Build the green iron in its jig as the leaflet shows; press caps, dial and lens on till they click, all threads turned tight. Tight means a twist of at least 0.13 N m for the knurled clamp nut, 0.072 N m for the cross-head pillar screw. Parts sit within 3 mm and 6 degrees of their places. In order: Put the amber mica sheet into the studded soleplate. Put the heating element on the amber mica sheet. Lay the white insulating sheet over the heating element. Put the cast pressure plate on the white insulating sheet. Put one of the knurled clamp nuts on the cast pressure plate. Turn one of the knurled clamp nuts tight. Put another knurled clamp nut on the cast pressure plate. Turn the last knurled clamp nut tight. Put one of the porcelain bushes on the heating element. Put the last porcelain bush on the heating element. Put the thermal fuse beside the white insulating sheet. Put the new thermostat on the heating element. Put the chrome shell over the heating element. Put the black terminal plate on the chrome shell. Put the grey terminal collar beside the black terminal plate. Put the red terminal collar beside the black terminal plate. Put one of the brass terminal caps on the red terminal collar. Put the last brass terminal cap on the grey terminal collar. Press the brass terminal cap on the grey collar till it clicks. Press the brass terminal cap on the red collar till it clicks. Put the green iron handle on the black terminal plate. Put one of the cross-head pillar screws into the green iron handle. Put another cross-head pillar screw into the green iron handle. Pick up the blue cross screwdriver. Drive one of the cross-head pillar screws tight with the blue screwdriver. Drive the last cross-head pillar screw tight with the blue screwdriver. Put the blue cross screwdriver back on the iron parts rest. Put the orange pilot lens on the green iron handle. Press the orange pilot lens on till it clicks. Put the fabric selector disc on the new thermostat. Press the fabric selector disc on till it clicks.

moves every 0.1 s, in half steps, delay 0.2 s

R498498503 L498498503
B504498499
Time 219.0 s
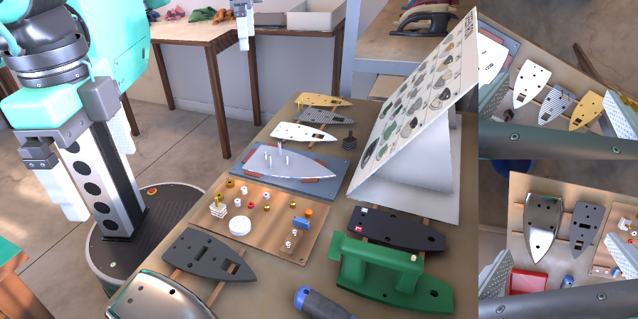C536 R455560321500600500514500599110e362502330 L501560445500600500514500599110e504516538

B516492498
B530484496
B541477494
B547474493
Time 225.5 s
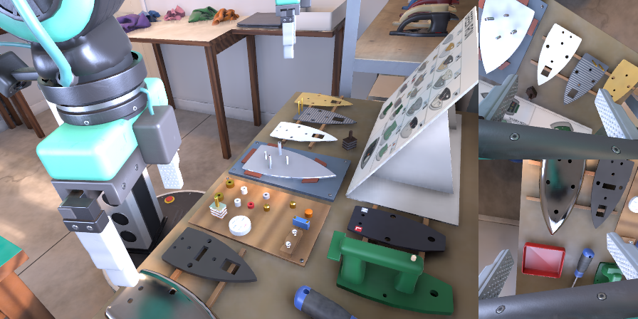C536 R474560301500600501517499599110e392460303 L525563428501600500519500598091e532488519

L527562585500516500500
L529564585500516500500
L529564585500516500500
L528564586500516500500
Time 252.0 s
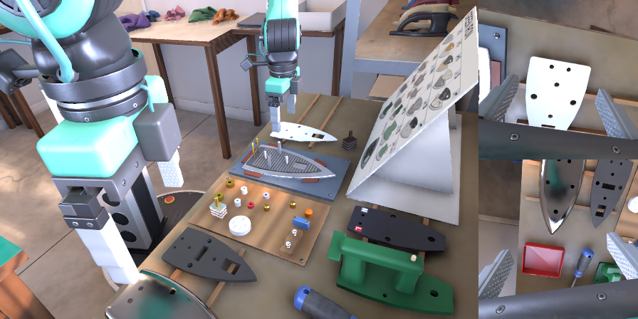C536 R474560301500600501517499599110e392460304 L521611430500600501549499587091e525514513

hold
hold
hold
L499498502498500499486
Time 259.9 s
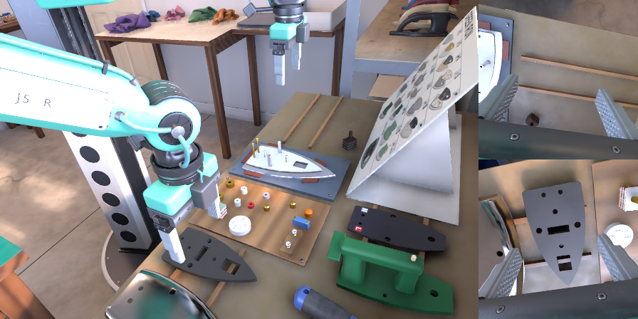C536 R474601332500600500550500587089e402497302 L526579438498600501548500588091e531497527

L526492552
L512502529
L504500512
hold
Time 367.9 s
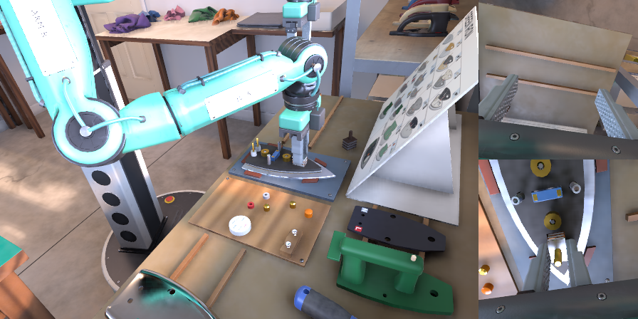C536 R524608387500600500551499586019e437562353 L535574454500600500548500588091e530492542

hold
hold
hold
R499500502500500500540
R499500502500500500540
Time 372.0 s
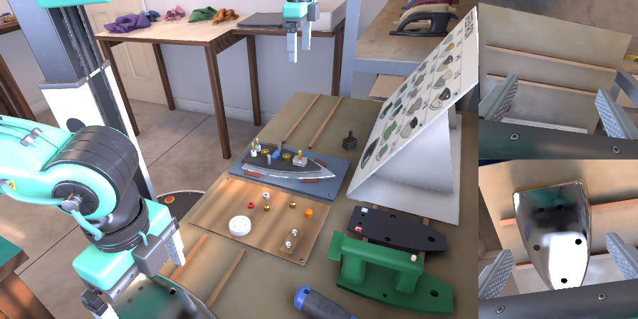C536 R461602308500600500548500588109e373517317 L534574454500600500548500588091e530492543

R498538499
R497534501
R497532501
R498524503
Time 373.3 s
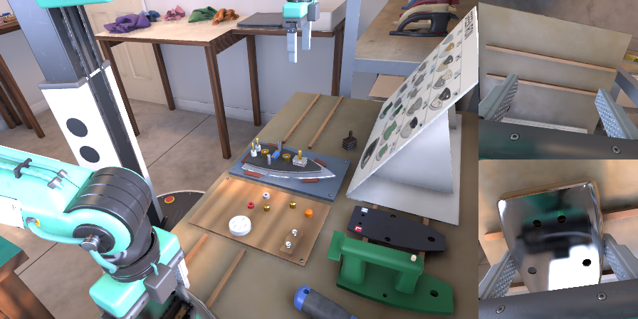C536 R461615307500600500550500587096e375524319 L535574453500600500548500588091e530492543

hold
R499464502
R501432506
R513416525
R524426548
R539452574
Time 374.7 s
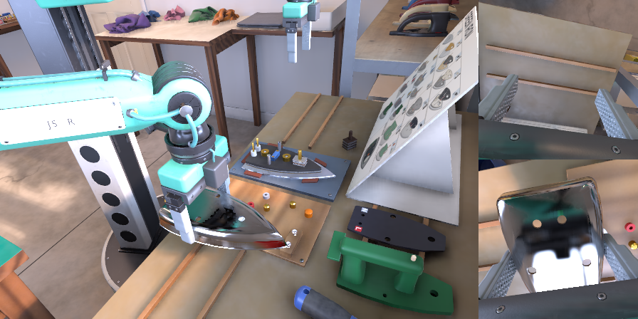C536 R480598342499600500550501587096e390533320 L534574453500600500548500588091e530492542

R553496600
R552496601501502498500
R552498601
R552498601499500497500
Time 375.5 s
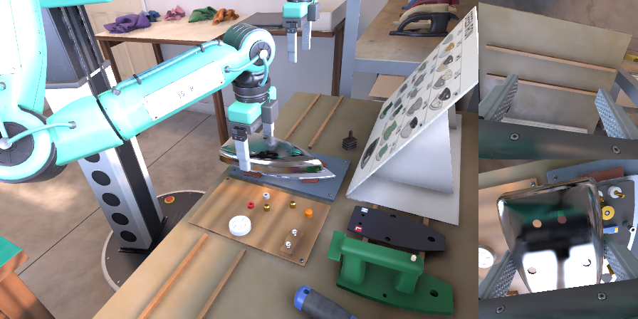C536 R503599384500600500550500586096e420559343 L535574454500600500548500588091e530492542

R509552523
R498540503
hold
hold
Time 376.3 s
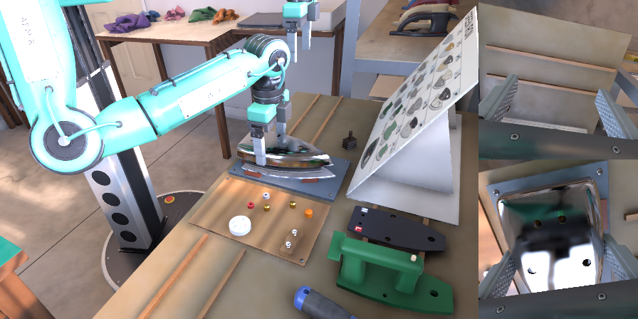C536 R509608396501600500550500586096e427564353 L535574454500600500548500588091e530492542

hold
hold
R498498499
hold
hold
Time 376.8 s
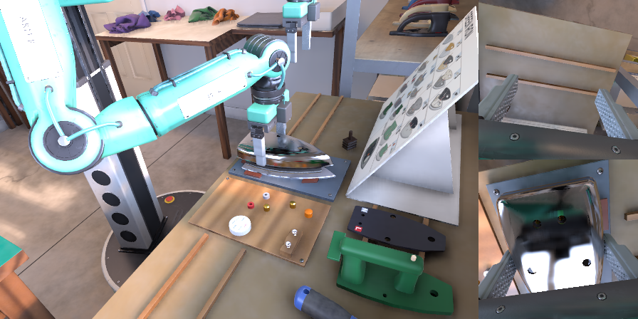C536 R509608396500600500550500586096e427564353 L535574454500600500548500588091e530492542

hold
R499504502
R499510502
R497514501
R497514501
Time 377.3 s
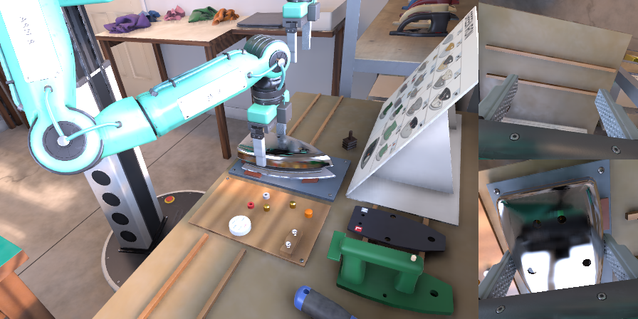C536 R509608396500600500550500586096e427564353 L535574454500600500548500588091e530492542

R497512501
R499508502
R499506502
hold
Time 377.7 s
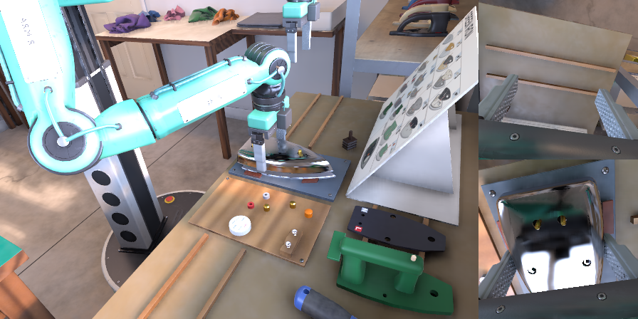C536 R509611396501600500550500586096e426565353 L535574454500600500548500588091e530492542

hold
R499504502
R501502503
R501504503
R499506502
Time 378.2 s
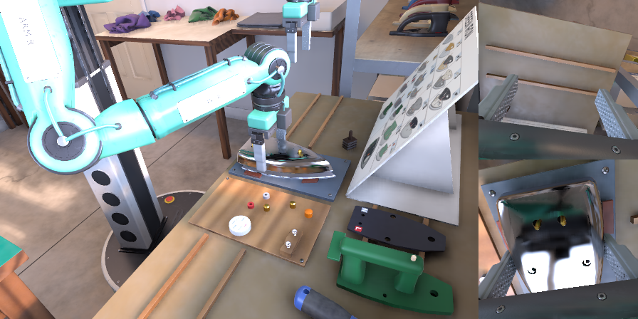C536 R509611396501600500550500586096e426565353 L534574454500600500548500588091e530492542

R497500501500500500500
hold
R499496502
hold
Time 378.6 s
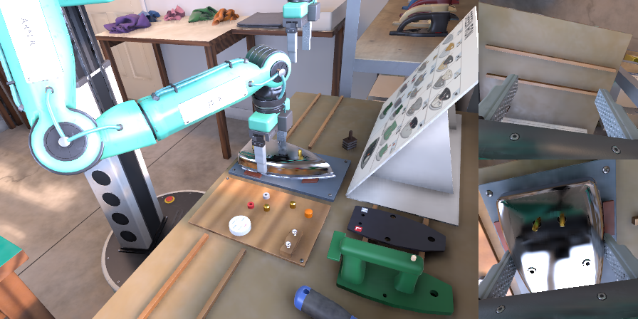C536 R509612396500600500550500586096e426565354 L535574454500600500548500588091e530492542

R499498502
hold
hold
R498496503
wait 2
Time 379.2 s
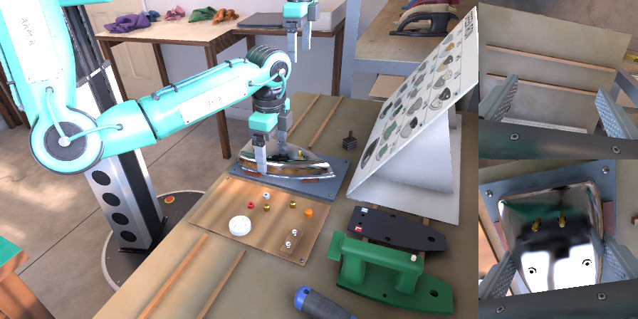C536 R509612396500600500550500586096e426565354 L535574454500600500548500588091e530492542

hold
R499502502
R499508502
hold
hold
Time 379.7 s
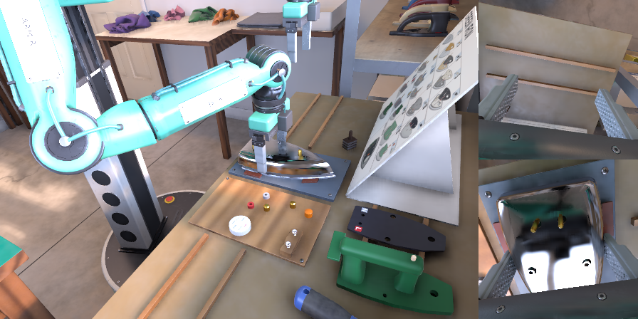C536 R510613396500600500550500586096e426565354 L535574454500600500548500588091e530492542

hold
R497498501500502500513
hold
hold
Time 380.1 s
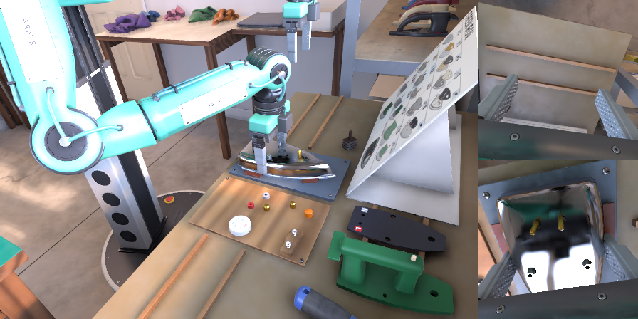C536 R509614396500600500550500586097e426565354 L535574454500600500548500588091e530492542

hold
R499486502
R499464502
R499446502
R499444502
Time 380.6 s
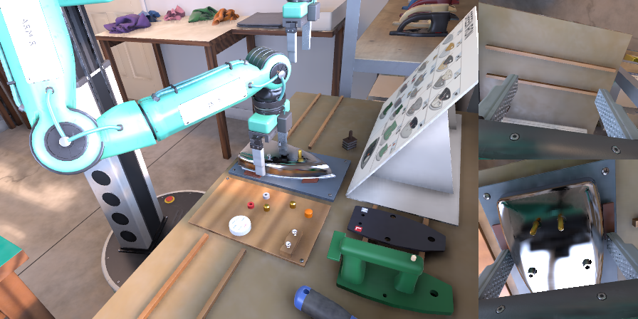C536 R509613396500600500551500586109e426565354 L535574454500600500548500588091e530492542

R500458500
R498480499
hold
hold
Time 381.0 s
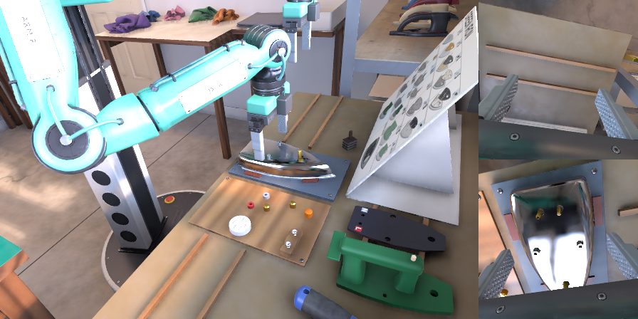C536 R510603396500600500551500586109e428564353 L535574454500600500548500588091e530492542

hold
R506472490500500500474e517490487
R517450473
R534458446
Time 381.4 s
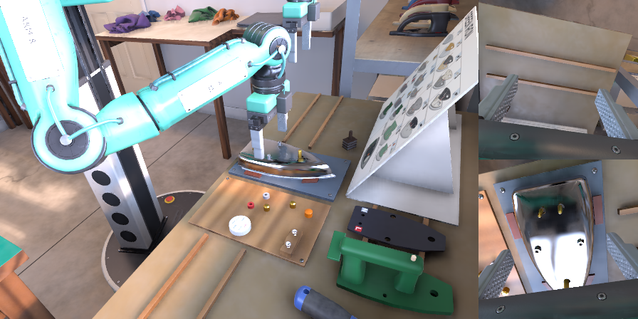C536 R509602396500600500551500586109e428564353 L535574454500600500548500588091e530492542

R546482427500498500500
R553494415
R554498414500498500500
R554498414
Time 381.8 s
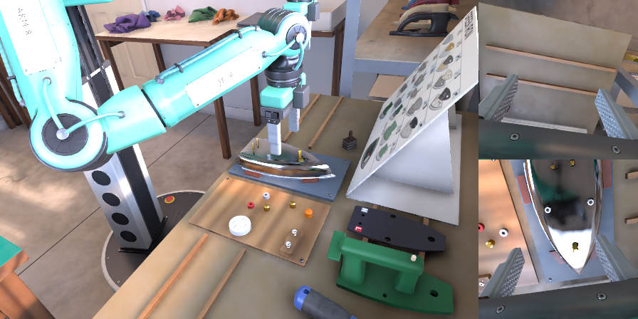C536 R517595384500600500550500586083e433560348 L535574454500600500548500588091e530492542

R554498414498498499500
R553498415
R552498414498498499500
R552496414
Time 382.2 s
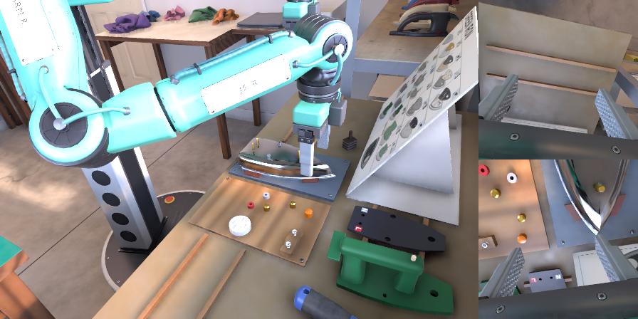C536 R529595366500600500549500587083e439554342 L535574454500600500548500588091e530492542

R554496414
R559498421500498500500
R564500429
R569510447
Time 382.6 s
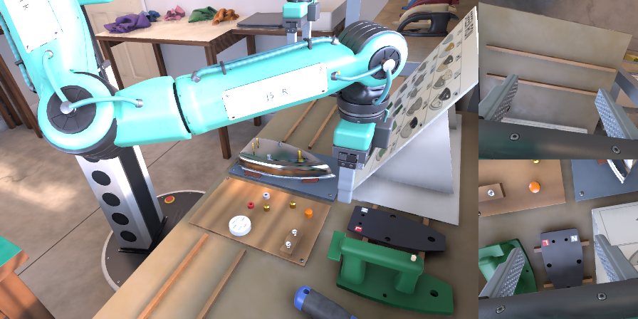C536 R541595347500600500548500587083e447549339 L535574453500600500548500588091e530492542

R567524464
R544540487
R518548502
R500534507
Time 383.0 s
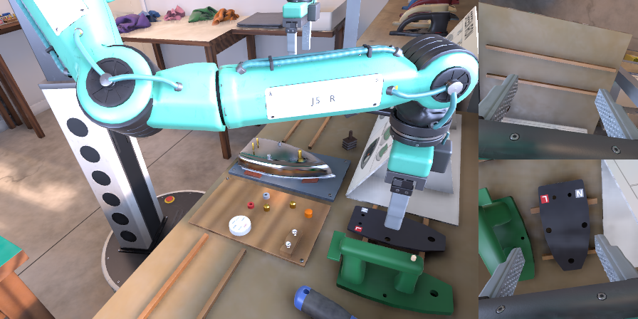C536 R555599337499600501548500588083e460543342 L535574453500600500548500588091e530492542

hold
R498500503498500499500
hold
R500502504
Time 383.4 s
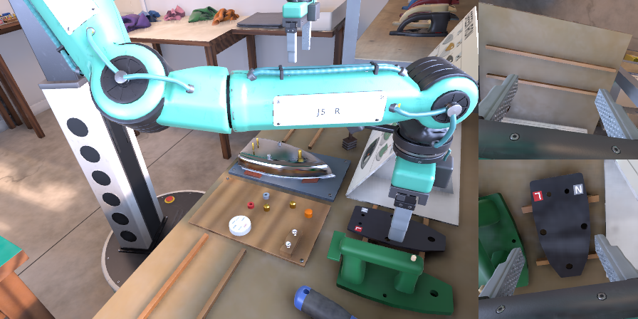C536 R556605337500600500548500588083e463543345 L534574453500600500548500588091e530492542

R498518506500502500500
R499538509
R499544509500502500500
R498536506499502497500
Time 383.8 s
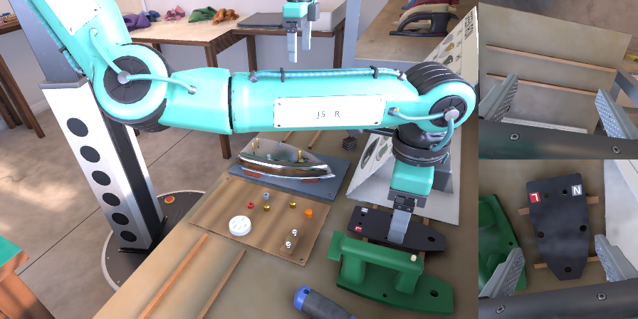C536 R557608338500600500548500587083e463544346 L535574454500600500548500588091e530492543

R498518503
R496504502
hold
hold
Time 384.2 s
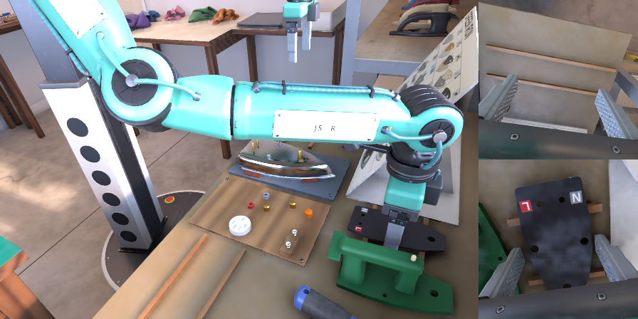C536 R557615339501600500549500587083e464545349 L535574454500600500548500588091e530492543

hold
hold
hold
R499496502
hold
R499496502
hold
hold
R499498502500500500484
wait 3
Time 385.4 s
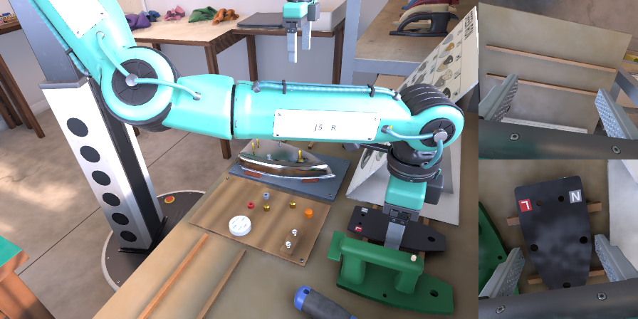C536 R557615339501600500549500587083e464545349 L535574454500600500548500588091e530492543

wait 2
R496464500
R494430498
R487408499
R472408506e479488466
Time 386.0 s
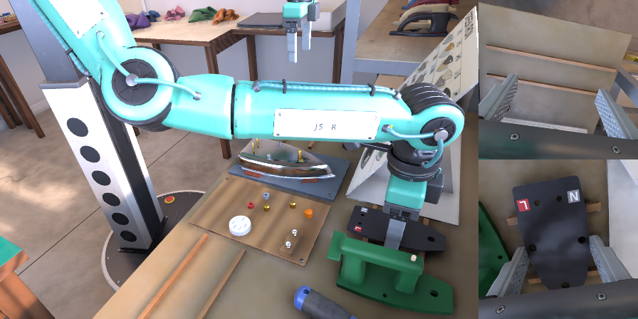C536 R557613339501600500549500587072e464545348 L535574454500600500548500588091e530492543

R447434528
R425470552
R423494574
R430498588
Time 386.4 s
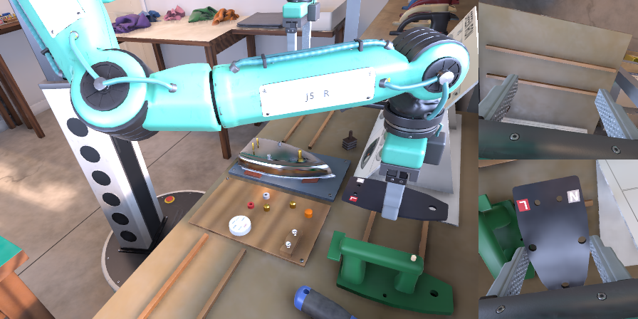C536 R551595340501600500549500587072e457544341 L535574454500600500548500588091e530492543

R436500594
R440500595502502501500
R439500596
R439498596
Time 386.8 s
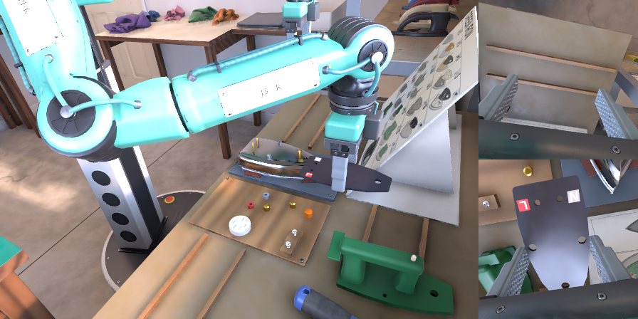C536 R536594357501600499549500587072e444551341 L534574454500600500548500588091e530492543

R439498596
R441498593
R440500595
R443502590
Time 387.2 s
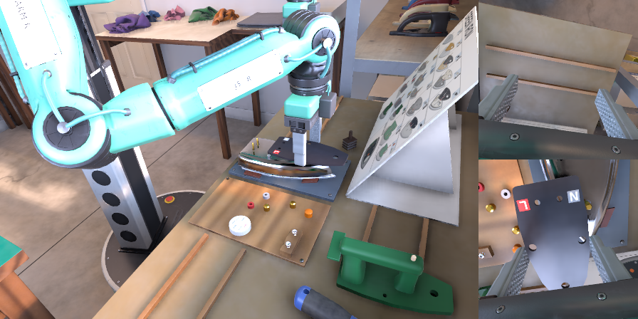C536 R524594376501600500550500587072e437557345 L534574454500600500548500588091e530492542

R461522563
R480540532e490510512
R491534511
hold
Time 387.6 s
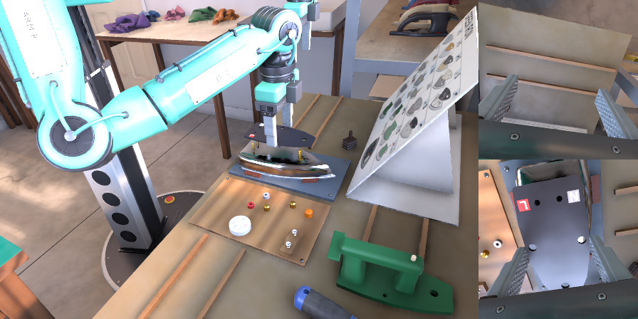C536 R513596393501600500550500587072e432563351 L534574454500600500548500588091e530492542

hold
hold
R499498502
hold
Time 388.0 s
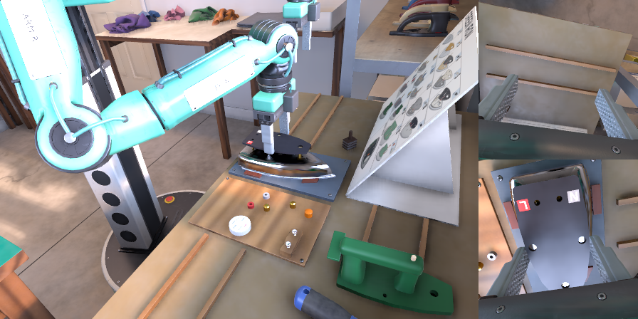C536 R512601395500600500550500587072e431563352 L535574454500600500548500588091e530492542

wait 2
R498504499
R497510498
R496516500
R497516501
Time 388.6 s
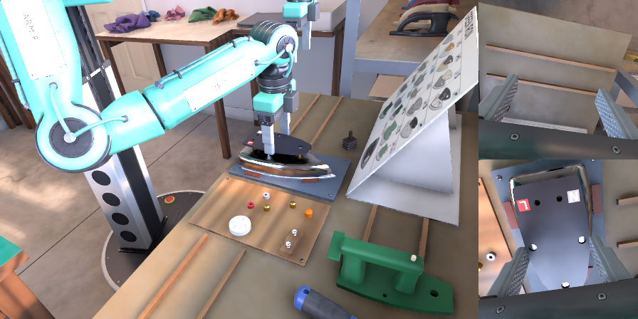C536 R513602394500600500550500587072e431563352 L535574454500600500548500588091e530492542

R499512502
R499508502
hold
hold
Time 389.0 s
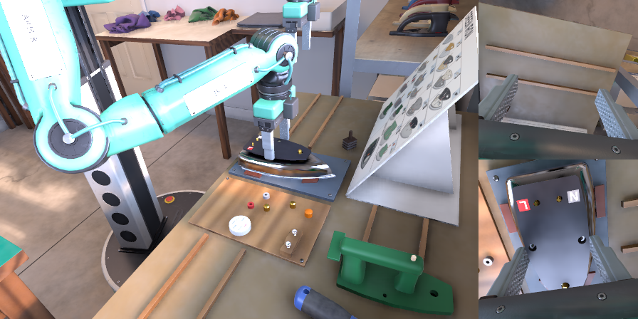C536 R512605394500600500550500587072e430563352 L535574454500600500548500588091e530492542

hold
R497502501
R497506501
hold
hold
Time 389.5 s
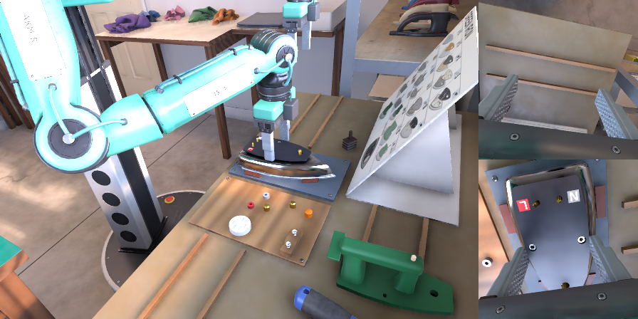C536 R512606394500600500550500587072e430564352 L535574454500600500548500588091e530492542

hold
R500498500500500500512
hold
hold
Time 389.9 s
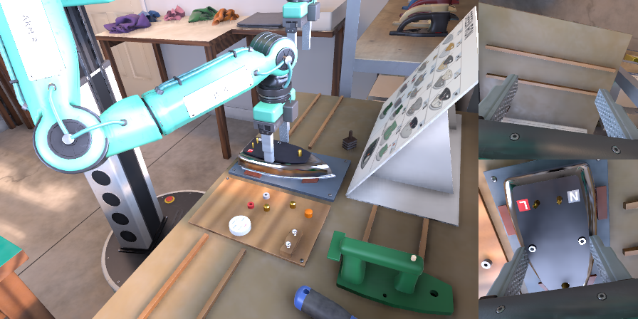C536 R512606394500600500550500587072e429564352 L535574454500600500548500588091e530492542

hold
R497484501
R497458498
R493450481500486500500
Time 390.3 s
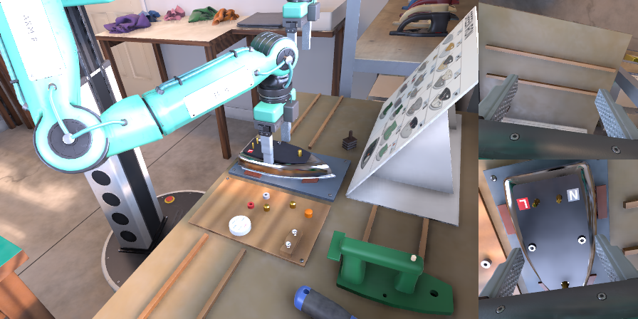C536 R512606394500600500550500587084e430564352 L535574454500600500548500588091e530492542

R485466453500460500500
R476486426500434500500
R470496408500420500500
R470500405500420500500
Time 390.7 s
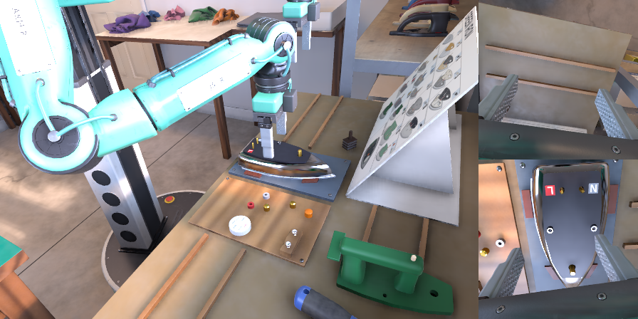C536 R510599388501600500533500594084e429560346 L535574454500600500548500588091e530492542

R472502414500426500500
R481518441499446502500
R489540472499474502500
R494542494
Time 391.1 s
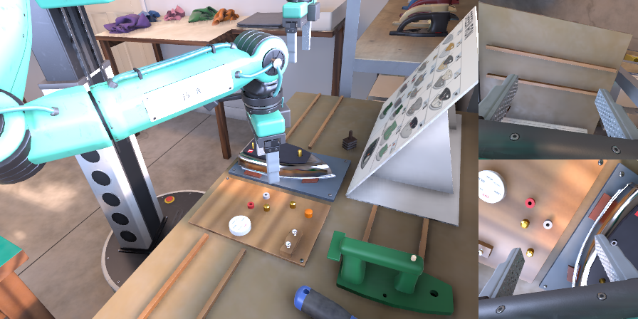C536 R505599369501600500479500598084e422546328 L534574453500600500548500588091e530492542

R497522501
hold
hold
hold
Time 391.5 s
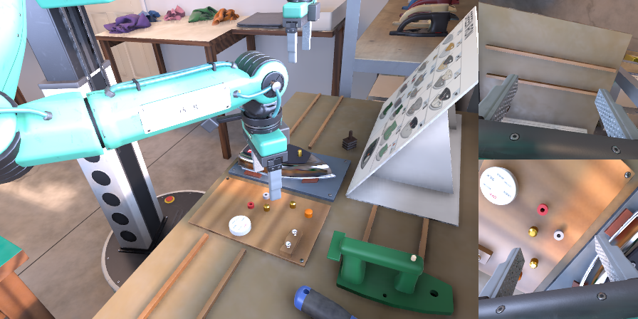C536 R504606367500600500472500596084e420545327 L535574454500600500548500588091e530492543

R499504502500500500460
R498510503500500500460
R498514503500500500460
R498514503500500500460
R499514502500500500478
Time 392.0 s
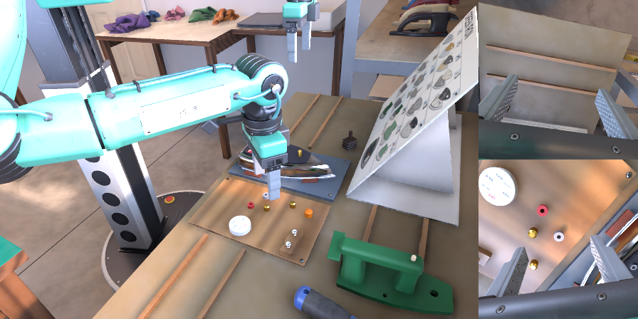C536 R504607367500600500472500596063e420545327 L535574453500600500548500588091e530492542

R497516501
R497522501
R499528502
R499518502
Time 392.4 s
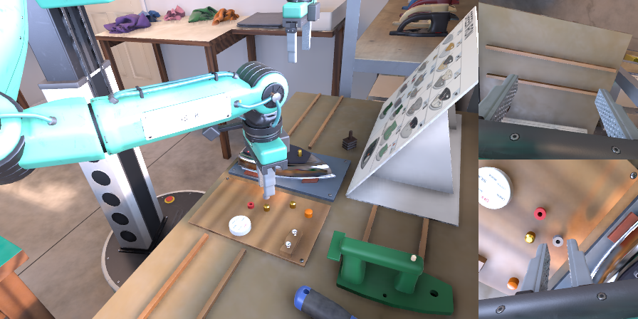C536 R504611367500600500472500596021e420546328 L535574453500600500548500588091e530492542

hold
R498498503
hold
hold
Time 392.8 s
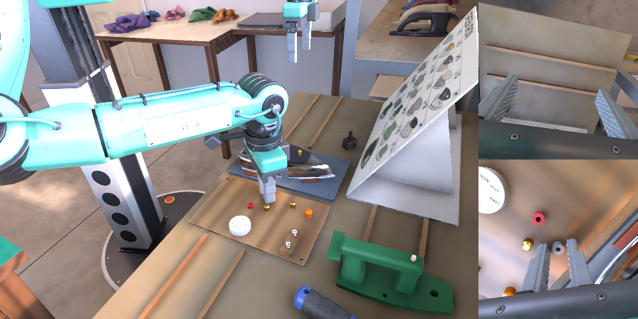C536 R504615367500600500472500596021e420548329 L535574453500600500548500588091e530492542

hold
R499498502498500499489
hold
R497498501
hold
